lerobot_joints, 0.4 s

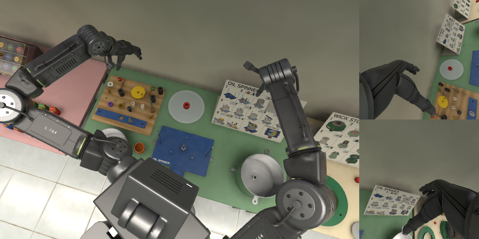R joints 133 4 -116 68 106 -69 60, 591 34 1417, 0 0 -100, 100 0 0, 81, tips 13 -10 103, 18 89 104, 3 90 105, -11 90 102, -24 88 86. L joints 53 124 -44 118 114 -57 -5, 342 476 1326, -4 4 -100, -99 11 4, 81, tips 13 11 103, 20 -89 104, 5 -90 105, -8 -34 55, -18 -33 50. Torso joints 915. Base. Camera 105 -12 2055, 27 23 -93, 71 -70 3
{"right_j1.pos": 133.0, "right_j2.pos": 3.8, "right_j3.pos": -116.1, "right_j4.pos": 68.3, "right_j5.pos": 106.0, "right_j6.pos": -68.8, "right_j7.pos": 60.1, "right_grip.pos": 100, "right_thumb_x.pos": 12.5, "right_thumb_y.pos": -10.4, "right_thumb_z.pos": 103.3, "right_index_x.pos": 17.8, "right_index_y.pos": 89.0, "right_index_z.pos": 104.3, "right_middle_x.pos": 3.3, "right_middle_y.pos": 89.6, "right_middle_z.pos": 105.3, "right_ring_x.pos": -10.6, "right_ring_y.pos": 89.9, "right_ring_z.pos": 102.2, "right_little_x.pos": -23.7, "right_little_y.pos": 87.8, "right_little_z.pos": 85.8, "left_j1.pos": 52.7, "left_j2.pos": 124.0, "left_j3.pos": -44.1, "left_j4.pos": 117.8, "left_j5.pos": 114.3, "left_j6.pos": -57.4, "left_j7.pos": -5.0, "left_grip.pos": 100, "left_thumb_x.pos": 12.7, "left_thumb_y.pos": 10.6, "left_thumb_z.pos": 103.2, "left_index_x.pos": 19.8, "left_index_y.pos": -89.0, "left_index_z.pos": 104.3, "left_middle_x.pos": 5.5, "left_middle_y.pos": -89.6, "left_middle_z.pos": 105.2, "left_ring_x.pos": -8.0, "left_ring_y.pos": -33.7, "left_ring_z.pos": 55.4, "left_little_x.pos": -18.1, "left_little_y.pos": -32.7, "left_little_z.pos": 49.9, "t1.pos": 915.2, "forward.pos": 0.0, "left.pos": 0.0, "turn_left.pos": 0.0}

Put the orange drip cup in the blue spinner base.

{"right_j1.pos": 133.0, "right_j2.pos": 3.9, "right_j3.pos": -116.2, "right_j4.pos": 68.4, "right_j5.pos": 106.0, "right_j6.pos": -68.7, "right_j7.pos": 60.2, "right_grip.pos": 100, "right_thumb_x.pos": 12.5, "right_thumb_y.pos": -10.3, "right_thumb_z.pos": 103.3, "right_index_x.pos": 17.8, "right_index_y.pos": 89.0, "right_index_z.pos": 104.3, "right_middle_x.pos": 3.3, "right_middle_y.pos": 89.6, "right_middle_z.pos": 105.3, "right_ring_x.pos": -10.6, "right_ring_y.pos": 89.9, "right_ring_z.pos": 102.2, "right_little_x.pos": -23.7, "right_little_y.pos": 87.8, "right_little_z.pos": 85.8, "left_j1.pos": 67.1, "left_j2.pos": 121.8, "left_j3.pos": -76.9, "left_j4.pos": 128.0, "left_j5.pos": 105.5, "left_j6.pos": -44.0, "left_j7.pos": -20.1, "left_grip.pos": 100, "left_thumb_x.pos": 12.6, "left_thumb_y.pos": 10.4, "left_thumb_z.pos": 103.3, "left_index_x.pos": 19.9, "left_index_y.pos": -89.0, "left_index_z.pos": 104.3, "left_middle_x.pos": 5.5, "left_middle_y.pos": -89.6, "left_middle_z.pos": 105.2, "left_ring_x.pos": -8.1, "left_ring_y.pos": -33.7, "left_ring_z.pos": 55.4, "left_little_x.pos": -18.0, "left_little_y.pos": -32.7, "left_little_z.pos": 49.8, "t1.pos": 915.3, "forward.pos": -0.1, "left.pos": -0.3, "turn_left.pos": 0.0}
